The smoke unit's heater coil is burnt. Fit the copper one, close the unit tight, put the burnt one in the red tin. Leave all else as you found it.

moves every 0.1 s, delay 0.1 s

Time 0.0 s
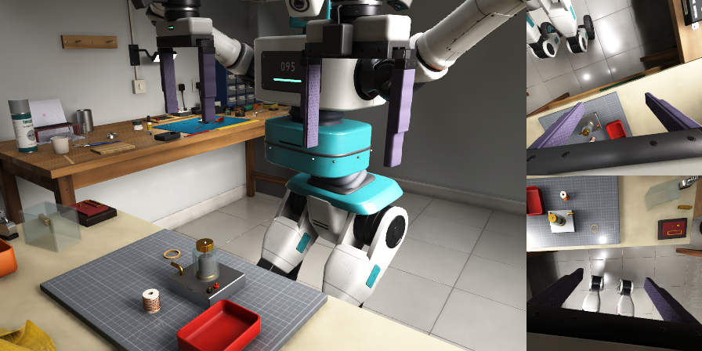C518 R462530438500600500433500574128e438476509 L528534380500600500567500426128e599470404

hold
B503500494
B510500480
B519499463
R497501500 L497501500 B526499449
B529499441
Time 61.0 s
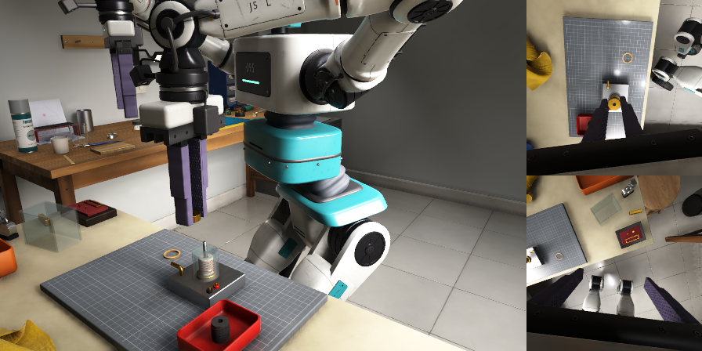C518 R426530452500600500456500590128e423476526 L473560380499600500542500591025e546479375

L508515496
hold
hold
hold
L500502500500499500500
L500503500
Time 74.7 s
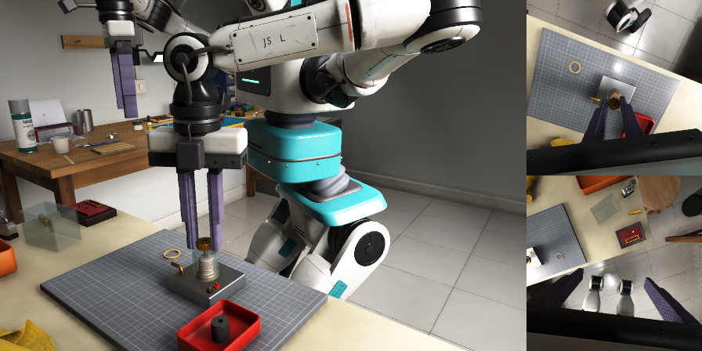C518 R426530452500600500456500590128e423476526 L476569378500600500597500476025e550489372

L501500500500559500500
L501500500500558500500
L501500500500558500500e501507498
L501500500500558500500
L501500500500559500500
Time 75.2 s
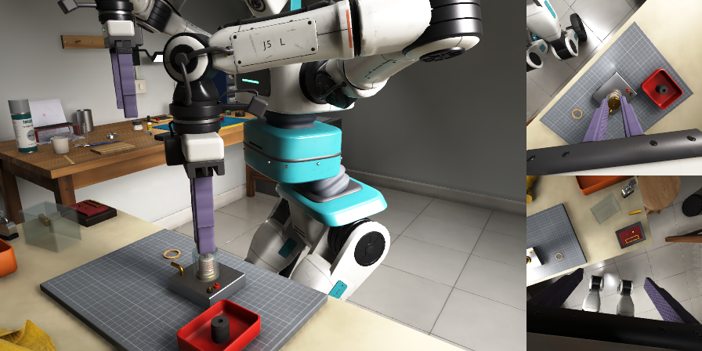C518 R426530452500600500456500590128e423475526 L476569378500600500520500402024e550491371

L501500500500559500500
L501500500500558500500
L501500499500558500500
L501500499500558500500e500505499
L501500499499558500500
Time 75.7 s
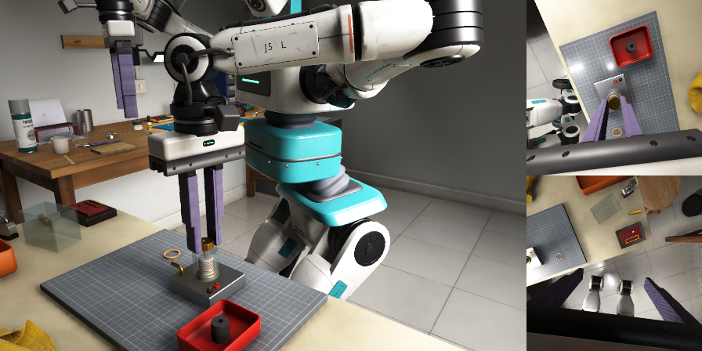C518 R426530452500600500456500590128e423475526 L476569378500600500420500440025e551492371

L500500499499559500500
L500500499500559500500
L500500499500558500500
L500500499500558500500e501507498
L500500499499559500500
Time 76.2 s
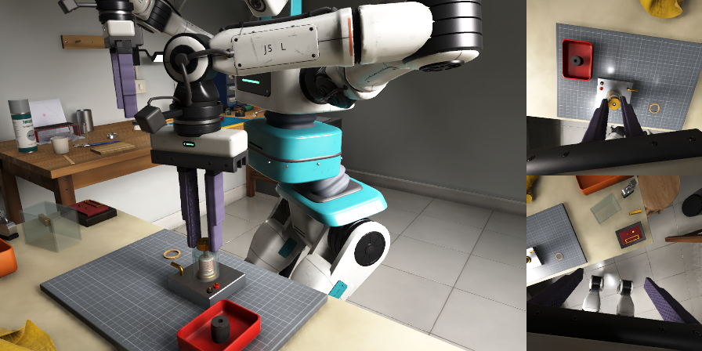C518 R426530452500600500456500590128e423476526 L476569378500600501411500546024e551494370

L500500499500558501500
L500500500500554501510
L500500500500534500500
L500500500500513500500
hold
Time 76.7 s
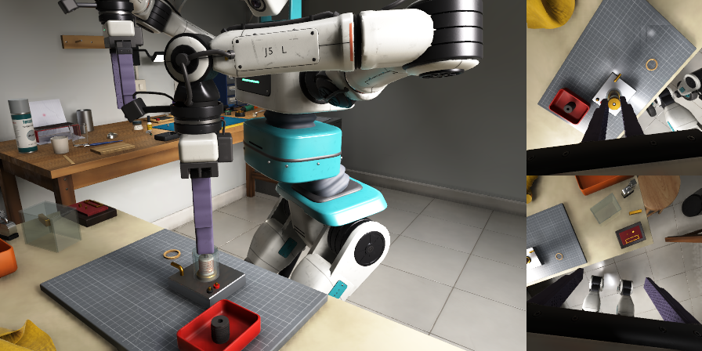C518 R426530452500600500456500590128e423475526 L476569378500600500487500599024e551495370

hold
hold
hold
hold
L500500500500475500500
L500500500500450500500
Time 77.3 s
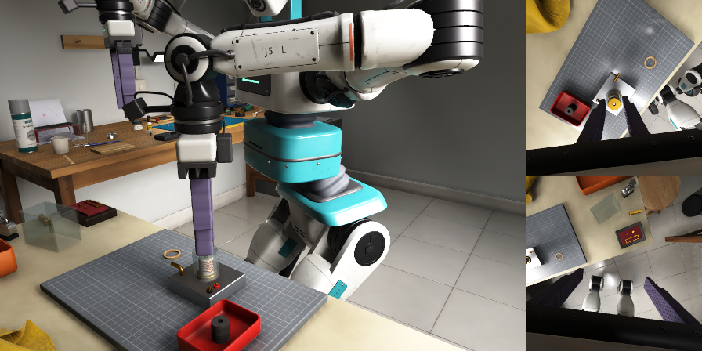C518 R426530452500600500456500590128e423475526 L477569378500600500484500599034e551496370

L500500500500442500500
L500500500500442500500e500500500
L500500500500442500500
L500501500500441500500
L500500500500441500500
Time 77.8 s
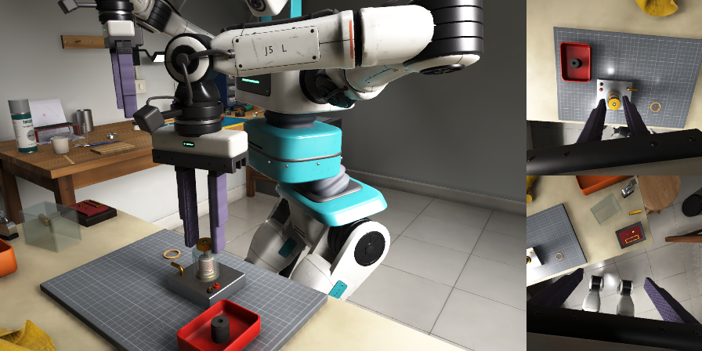C518 R426530452500600500456500590128e423475526 L476569378500600500405500530034e551495370

L500500500500442500500e500500500
L500500500500442500500
L500500500500442500500
L500500500500442500500
L500500500501441500500
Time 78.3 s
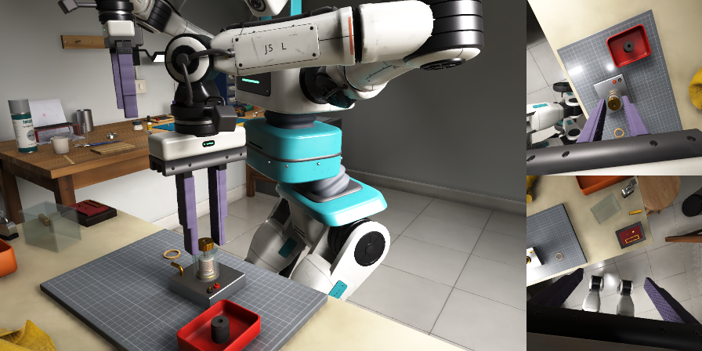C518 R426530452500600500456500590128e423475526 L476569378500600499432499427034e551493371

L500500500501441500500
L500499500500442500500e500500500
L500500500500442500500
L500501500500442500500
L500500500500441500500
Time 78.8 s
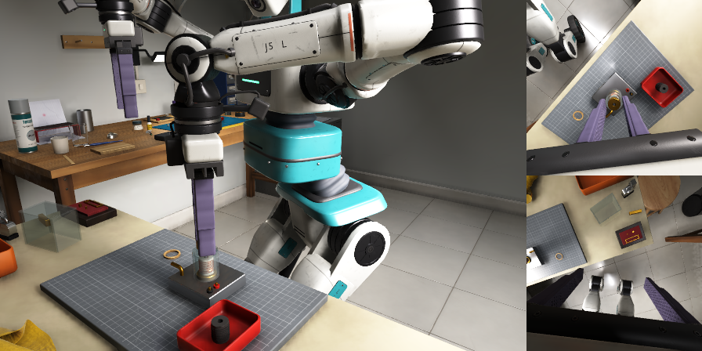C518 R426530452500600500456500590128e423476526 L477569378500600500537500407034e551492371

L500500500500441500500
L500499500501442500500
L500500500501442500500e500497501
L500500500500442500500
L500500500500446500466
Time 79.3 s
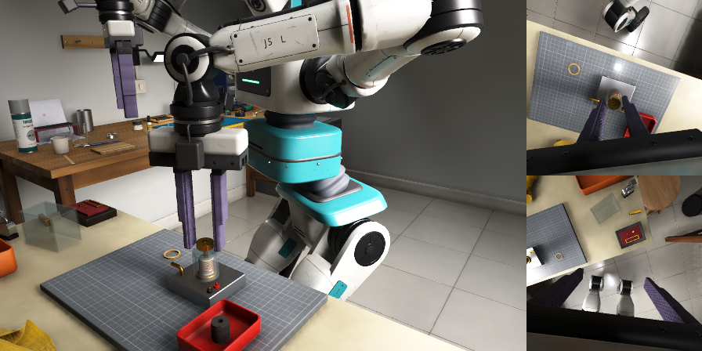C518 R426530452500600500456500590128e423476526 L476569378500600500600500493034e550489372

L500500500500466500500
hold
hold
hold
hold
L500499500500504500500
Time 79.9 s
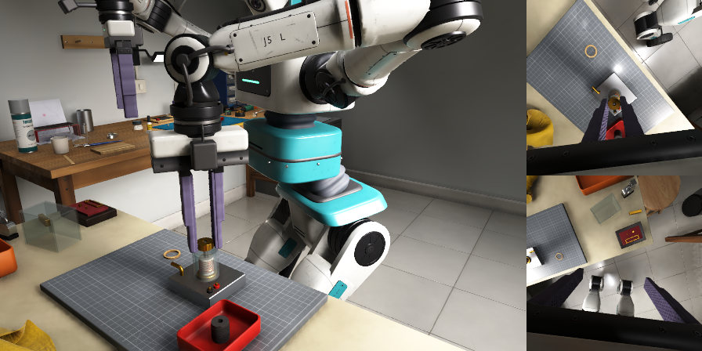C518 R426530452500600500456500590128e423476526 L476569378500600500594500534025e550487372

L500500500500525500500e501506498
L500500500500547500500
L500500500500556500500
L500500500500558500500
L500500500500559500500
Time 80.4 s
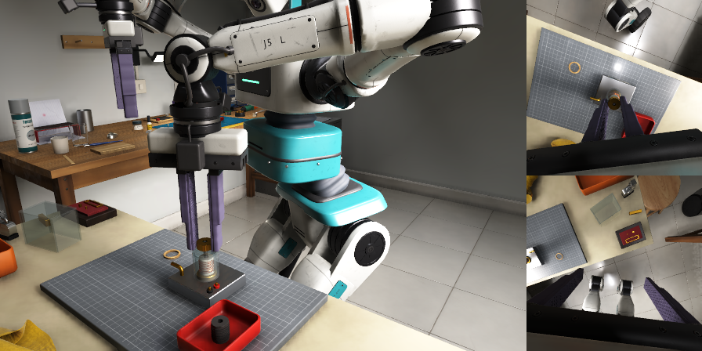C518 R426530452500600500456500590128e423476526 L476569378500600500597500475025e550489372

L501500500500559500500
L501500500500558500500e502507498
L501500500500558500500
L501500500500558500500
L501500500500558500500
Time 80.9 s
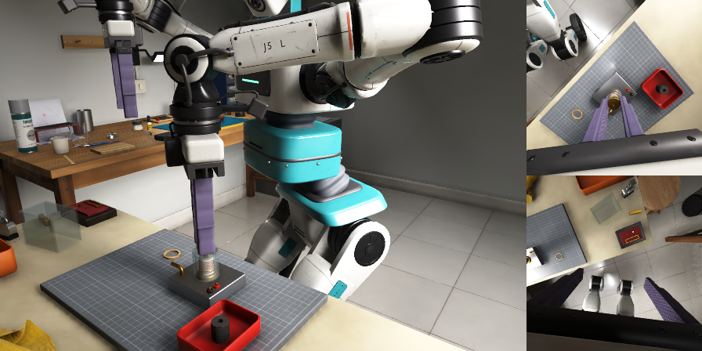C518 R426530452500600500456500590128e423475526 L476569378500600500519500402025e551491371

L501500500500559500500
L501500500500559500500e500505499
L501500499500558500500
L501500499500558500500
L501500499500558500500
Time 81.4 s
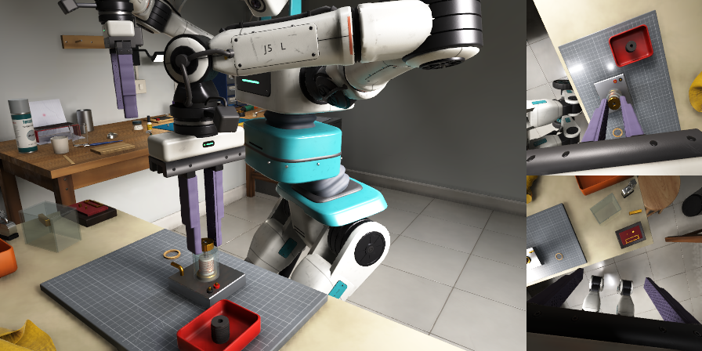C518 R426530452500600500456500590128e423476526 L476569378500600500420500440025e551493371

L501500499499558500500e500504499
L500500499499559500500
L500500499500559500500
L500500499500558500500
L500500499500558500500e501505499
